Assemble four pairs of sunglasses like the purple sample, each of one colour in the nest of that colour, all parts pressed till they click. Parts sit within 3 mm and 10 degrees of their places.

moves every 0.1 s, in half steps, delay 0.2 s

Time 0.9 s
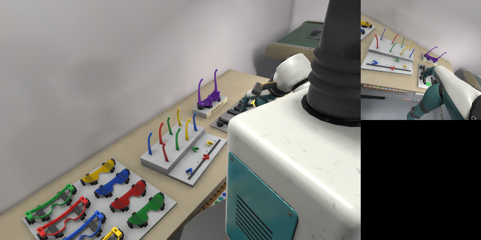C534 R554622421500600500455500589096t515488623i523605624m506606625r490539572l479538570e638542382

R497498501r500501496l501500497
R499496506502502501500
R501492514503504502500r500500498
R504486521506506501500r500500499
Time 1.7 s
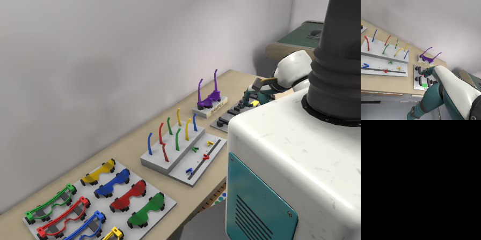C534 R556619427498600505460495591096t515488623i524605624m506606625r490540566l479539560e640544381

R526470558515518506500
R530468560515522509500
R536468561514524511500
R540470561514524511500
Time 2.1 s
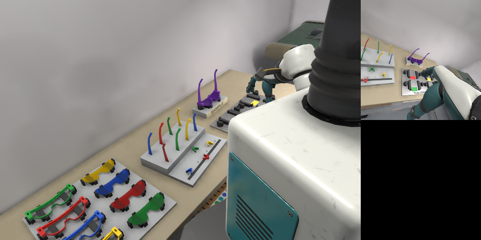C534 R562613439493599515472483595096t515488623i524605624m506606625r490540566l479539560e644552376

R546472560514526511500
R549474559513528513500
R550480557510528515500
R549486555507530516500e484592488
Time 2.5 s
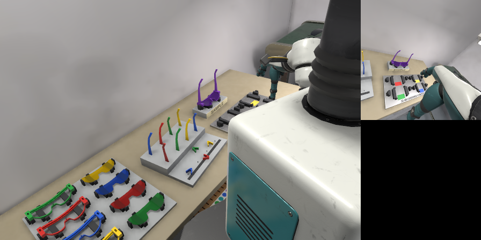C534 R572607453489596527492472596096t515488623i524605624m506606625r490540566l479539560e647565372

R543494549507530516500e476584490
R539502544504528516500
R533510543500528519500
R521518538498526520500
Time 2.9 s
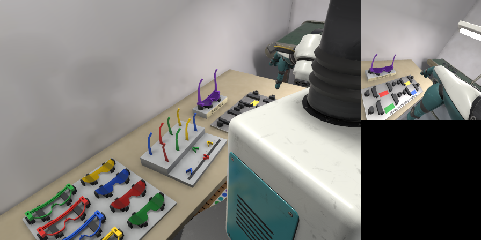C534 R582605465483592535517468593096t515488623i524605624m506606625r490540566l479539560e644584369

R507524535493522519500
R495530532490520520500
R481534528490518520500
R464536525488514521500
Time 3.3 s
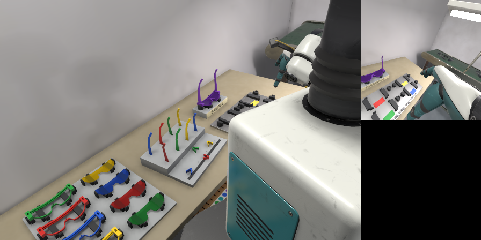C534 R586609473476591534538476589096t515488623i524605624m506606625r490540566l479539560e632602371

R450534521486510520500
R436532518484506519500
R425528513484502516500
R416522513485498514500
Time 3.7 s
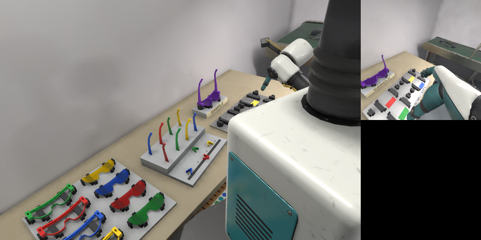C534 R578618479465589528549492587096t515488623i524605624m506606625r490540566l479539560e612615377

R415518510486496508500
R420518506486494501500
R426518503488494493500
R438516503490492482500
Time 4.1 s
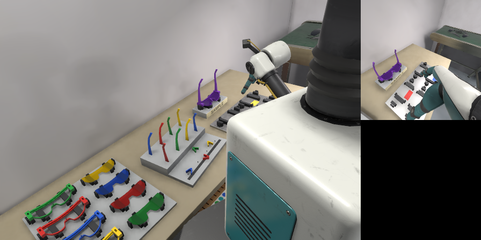C534 R559623481457589516547507588096t515488623i524605624m506606625r490540566l479539560e589620382

R454516498492492474500
R470514496494492471500
R480512495494492471500
R487508495496492472500
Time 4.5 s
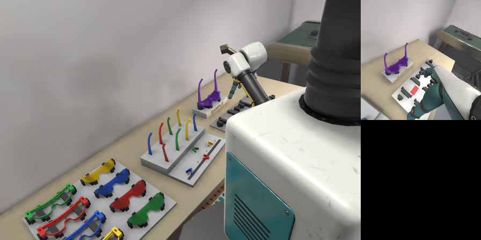C534 R548628482469595507543507590096t515488623i524605624m506606625r490540566l479539560e570618386

R492506493496494475500
R495504492495494476500
R497500493498494480500
R496498495498496485500
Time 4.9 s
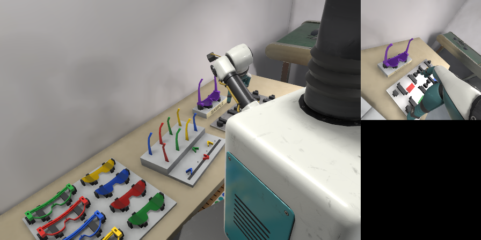C534 R546631481488599502539503592096t515488623i524605624m506606625r490540566l479539560e561616386

R496500495497498489500
R499498495500498493500
hold
hold
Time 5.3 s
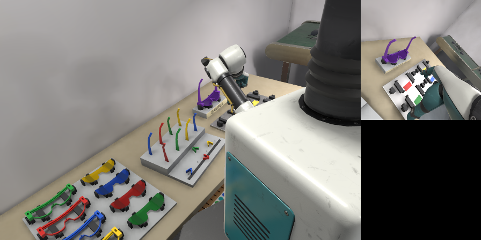C534 R546632480499600500536501593096t515488623i524605624m506606625r490540566l479539560e556615386

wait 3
R498494496
R498492496
hold
hold
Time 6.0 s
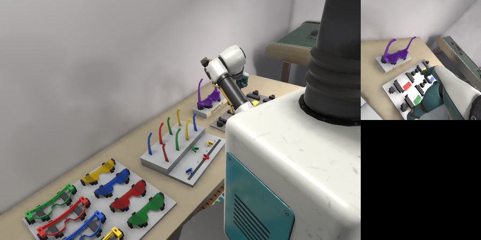C534 R546632480500600500536500593096t515488623i524605624m506606625r490540566l479539560e556615386

R499496495
hold
B500500501
B499500506
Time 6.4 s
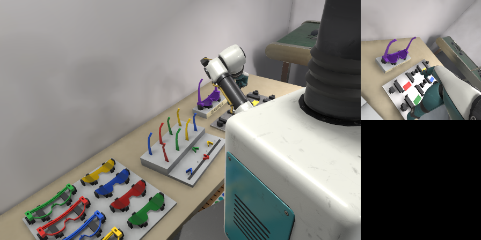C534 R546631480500600500536500593096t515488623i524605624m506606625r490540566l479539560e556615386

B498499514
R499496497 B497499523
B496499531
B496498539
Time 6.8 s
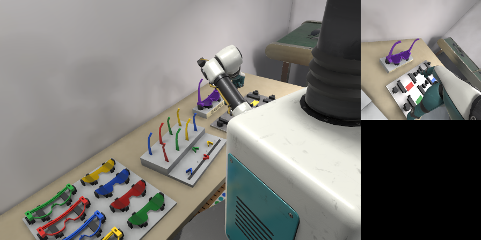C534 R541631479500600500533500594096t515488623i524605624m506606625r490540566l479539560e555616386

B495498546
B494497553
B493497559
B492497565
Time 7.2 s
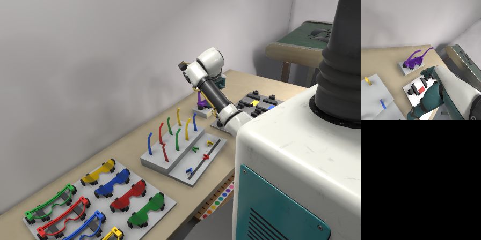C534 R521631477500600500521500598096t515488623i524605624m506606625r490540566l479539560e547615386

B492497569
B491496574
B491496577
B491496579
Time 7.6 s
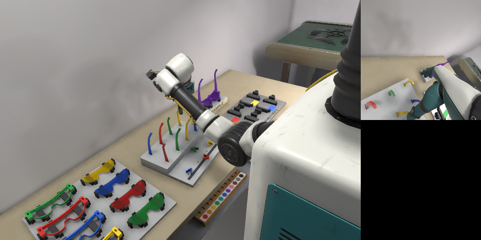C534 R490631468500600500501500600096t515488623i524605624m506606625r490540566l479539560e534615384

B491496579
B490496582
B490496580
B491496579
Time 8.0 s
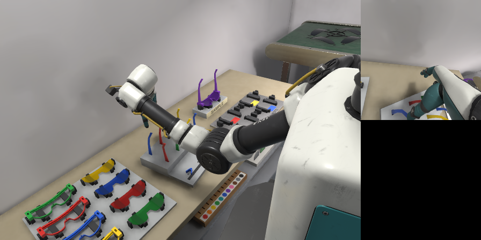C534 R455631449500600500476500597096t515488623i524605624m506606625r490540566l479539560e519615379

B491496578
B491496574
B492496570
B492496566
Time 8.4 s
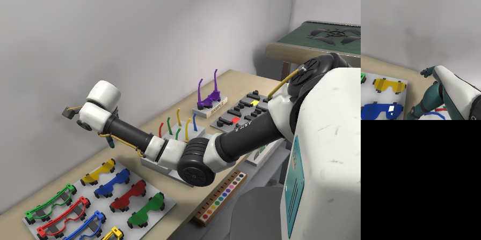C534 R427631423500600500454500589096t515488623i524605624m506606625r490540566l479539560e506615370

B493497560
B494498555
B494498549
B495498540
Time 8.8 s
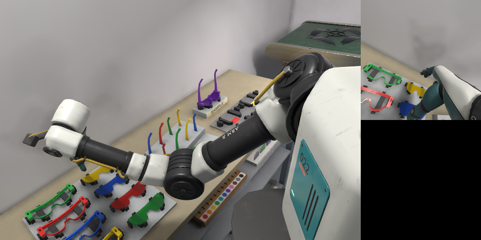C534 R409631397500600500437500578096t515488623i524605624m506606625r490540566l479539560e497615360

B496498533
B497499525
B498499517
B499500509
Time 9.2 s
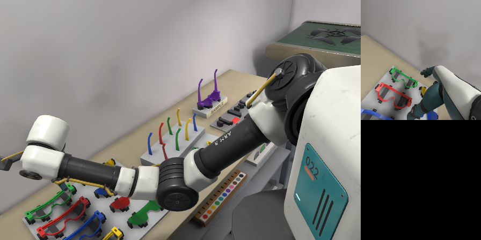C534 R401631380500600500428500570096t515488623i524605624m506606625r490540566l479539560e492615353

hold
hold
hold
R503500499t500501500i500499500m500499500
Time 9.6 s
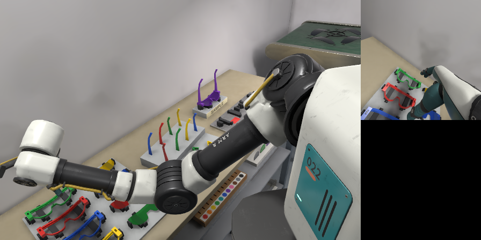C534 R400631376500600500427500568096t515488623i524605624m506606625r490540566l479539560e491615351

R498524499t500512501i500485501m500488500
R495552497i500485501
R493578496t500514501i500487500m500488500
R490588497500498500500t500511500i500489500m500488500
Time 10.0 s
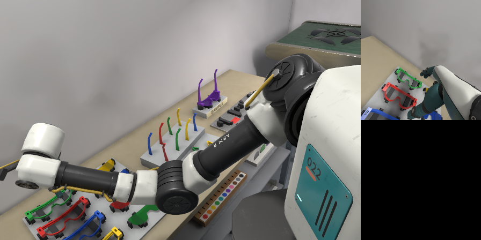C534 R399635376500600500427500568089t515494624i524596626m506600625r490540566l479539560e491616351

R493578496t500512500i500495500m500488500
R497556498t500506500i500495500m500490500
R499526497t500505500i500496500
Rt500504500i500497500m500499500
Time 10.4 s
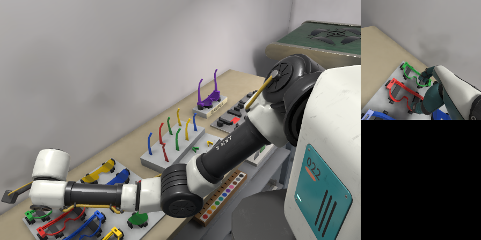C534 R397653376501600499426501567060t515509624i524584625m506585625r490540566l479539560e494618350

Rt501515499i500492500m500494499r500500498l500500498
Rt500504500i500497500m500497500r500500499l500500499
Rt500498500i500501500m501500500r500500501
Rm500503500r500500501l500500501
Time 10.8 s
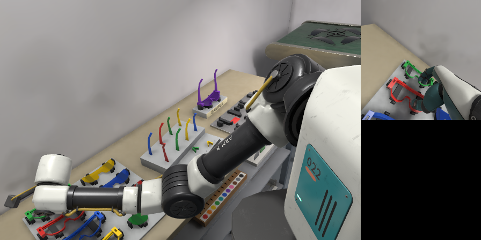C534 R397655376500600499426500568045t515519624i524578625m506579625r490540565l479539559e494619350

Rm500502500
hold
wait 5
R501522498
R501546498502500501500
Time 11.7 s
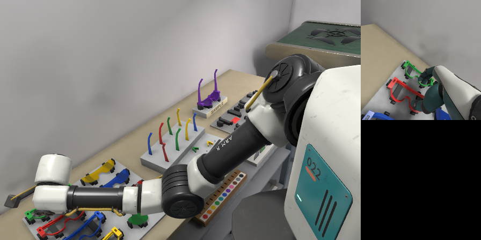C534 R397655376500600500426500567052t515513624i524581625m506581625r490540566l479539559e494619350

R503552499
R503544499
R504536498
R504526498
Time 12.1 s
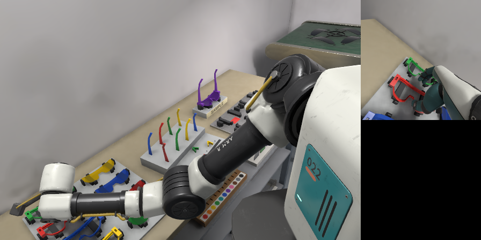C534 R397663376500600500426500567052t515513624i524581625m506581625r490540566l479539559e495620350

R503512499
R503502499
hold
hold
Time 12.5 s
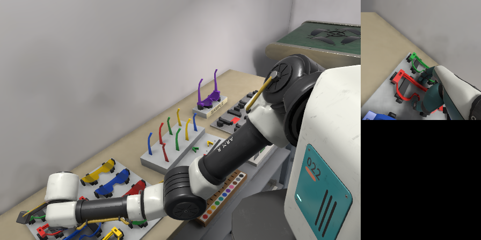C534 R397670376500600500426500567052t515513624i524581625m506581625r490540566l479539559e496620350

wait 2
Rt500506500i500495500m500495500
hold
Ri500495500m500495500
Rt500504500i500495500m500495500
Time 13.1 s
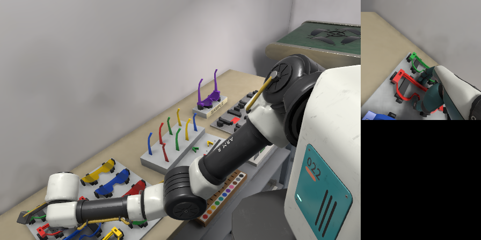C534 R397670376500600500426500567047t515516624i524578625m506578625r490540566l479539559e496620350

Rt500504500i500495500m500495500
Ri500495500m500495500
Rt500504500i500495500m500495500
Rt500504500i500495500m500495500
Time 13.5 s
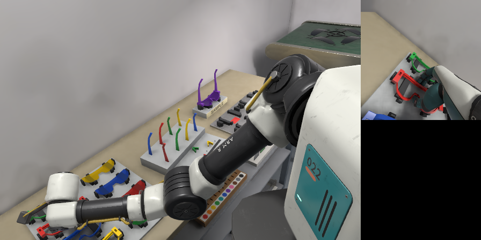C534 R397670376500600500426500567036t515521624i524572625m506572625r490540566l479539559e496620350

Rt500501500i500495500m500495500
Rt500503499i500499499m500499499
Rt500509498i499497499m500497499r500501498l500500499
Rt501515497i499495499m500495498r500500497l501500497
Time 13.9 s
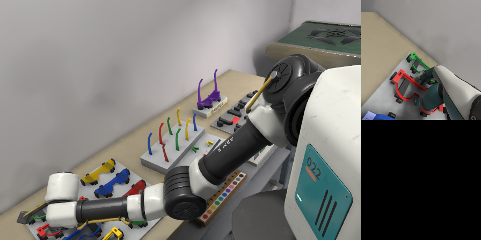C534 R397670376500600500426500567031t515522625i524568626m506568626r490540566l479539559e496620350

R502492497t501515497i499493499m500494498r500500497
R501474498i499492498m500493497r500500497l501501497
R501450498t501514497m500492498r500500497l501500498
R501418498r500500497l500500498
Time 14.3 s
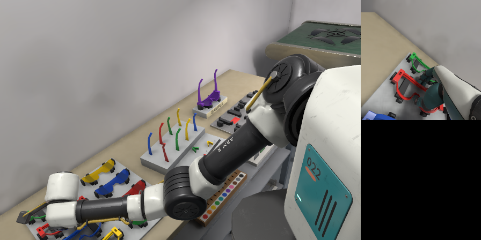C534 R397669376500600500426500568029t515524624i523568626m506568625r490540563l479539557e496620350

R503394499500498500500r500500497l500500498
R507380509500494500500
R515378523500488500500m499493497r500501497l500501498
R529406552499474497500
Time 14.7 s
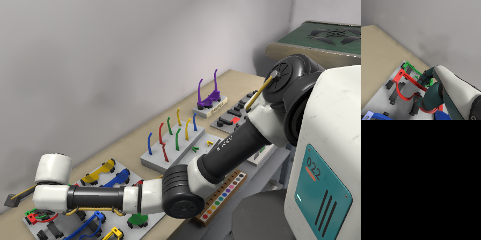C534 R397651376499600500426499567029t515524624i523568625m507568626r490540560l479540554e495619350

R543436584499460497500
R553470603500452500500r499501499l500501498
R556488605500450500500
R547494586500456500500
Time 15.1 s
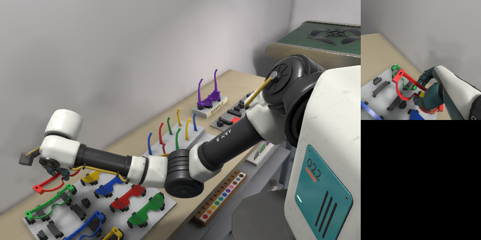C534 R404634390500600500413500549029t515524624i523568625m506568625r490541557l479541552e496618364

R533494559500468500500t501515496r500501499
R517496526
R507496504498496499500
hold
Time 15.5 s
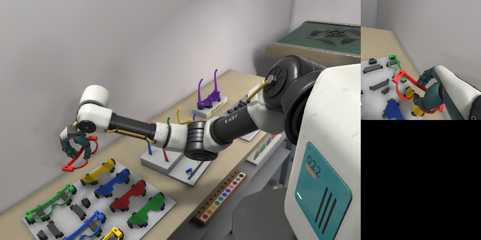C534 R412633407500600501402500522029t515524624i523568625m506568625r490542556l478541551e509616390

hold
hold
hold
R502496501
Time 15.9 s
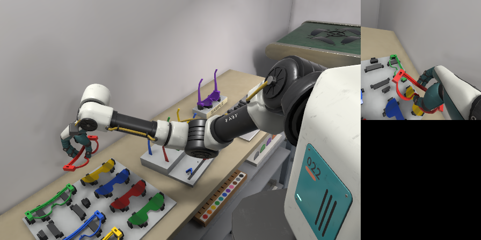C534 R412633407501600500402501521029t515524624i523568625m506568625r490542556l478541551e510615392

R502496501
hold
hold
hold
B498498497
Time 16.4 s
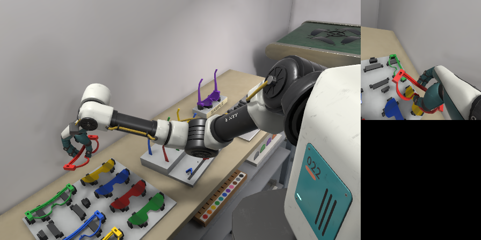C534 R412633408501600500402501522029t515524624i523568625m506568625r490542556l478541551e510615392

B493495492
B488491486
R508496502501500503500 B484487480
B480484475
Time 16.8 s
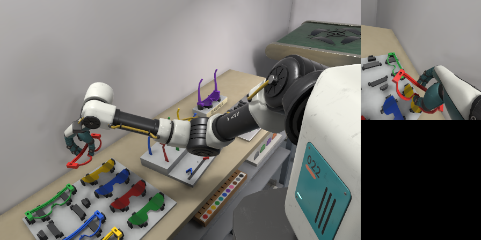C534 R415634411501600500403501523029t515524624i523568625m506568625r490542556l478541551e512615394

B475481471
B472478466
B470476462
B467475460
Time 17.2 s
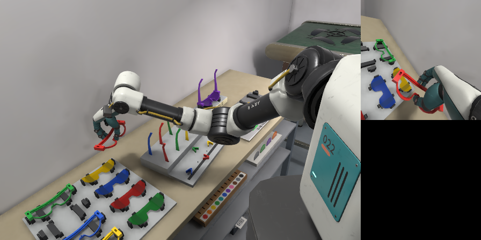C534 R434634431500600500405500531029t515524624i523568625m506568625r490542556l478541551e528615405

B464473457
R504494498 B464473456
B463472455
B464472456
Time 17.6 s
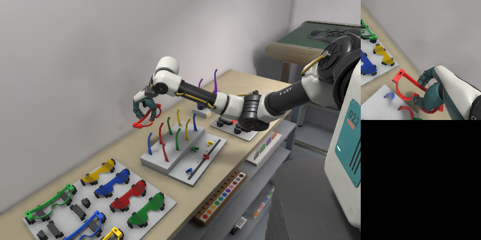C534 R465634458500600500410500543029t515524624i523568625m506568625r490542556l478541551e554615419

B465473457
B466474459
B468476461
B471478464
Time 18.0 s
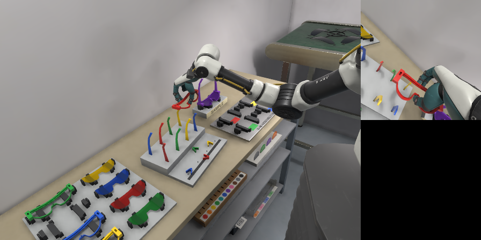C534 R502634482500600500416500555029t515524624i523568625m506568625r490542556l478541551e584615432

B474480469
B478482473
B483486478
B487490483
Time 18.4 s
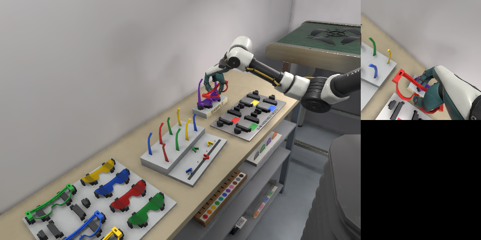C534 R533633497500600500422499563029t515524624i523568625m506568625r490542556l478541551e611615439

B491493490
B496497496
hold
hold
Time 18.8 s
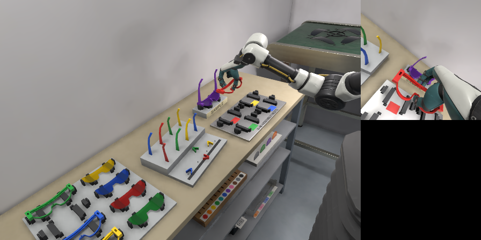C534 R547633502500600500425499566029t515524624i523568625m506568625r490542556l478541551e623615441

hold
hold
hold
hold
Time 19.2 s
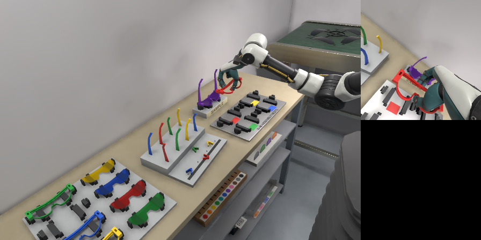C534 R546634502500600500425500566029t515524624i523568625m506568625r490542556l478541551e624615441

hold
hold
hold
hold
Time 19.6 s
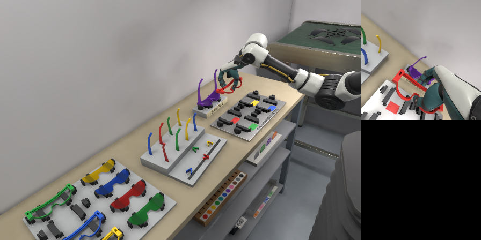C534 R546634502500600500425500566029t515524624i523568625m506568625r490542556l478541551e624615441

hold
Rt500515497i500493499r500501500
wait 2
R501514494
R501538487499500502500
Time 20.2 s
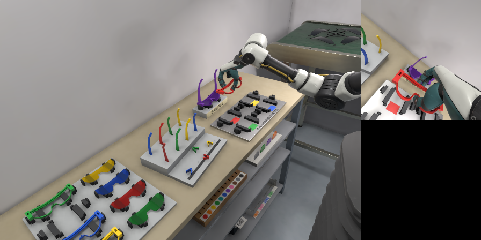C534 R546634502500600500425500566029t515524624i524568626m506568625r490543556l478541551e624615441

R501566487
R500588493
R500600496
R502596497500500500500
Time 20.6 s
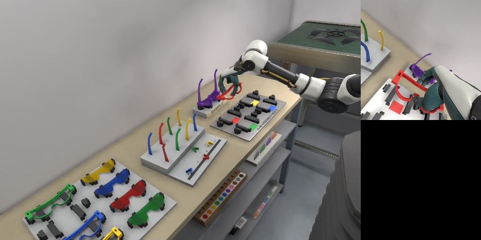C534 R546642501499600500425500566029t514524624i524567626m506568625r490543556l478541551e626618438

R501576498
R501552498
R500534496
R500524496
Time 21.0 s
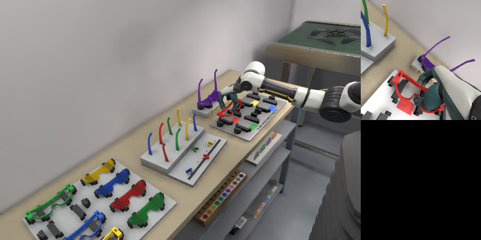C534 R546663501500600499425500566029t514524624i524567626m506568625r490543556l478541551e625623433

R501514498
hold
hold
Rt502515496i499493498m500493498
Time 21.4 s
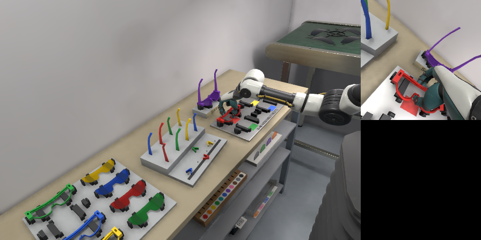C534 R546669501499600499425500566029t514524624i524568626m506568625r490543556l478541551e624624431

hold
hold
hold
hold
R500494496
